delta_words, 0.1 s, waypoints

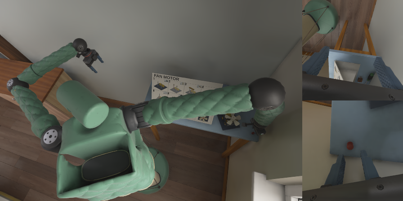R 555 1228 373, 19 98 3, -13 -1 99, 32. L -541 913 825, 19 98 -7, 36 0 93, 90. Base. Camera 1296, -13 87 48, 99 15 0

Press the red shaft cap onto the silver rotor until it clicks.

R right 5 down 12 near 2 cw 4 tipright 1 L left 1 tipaway 0 B500500500
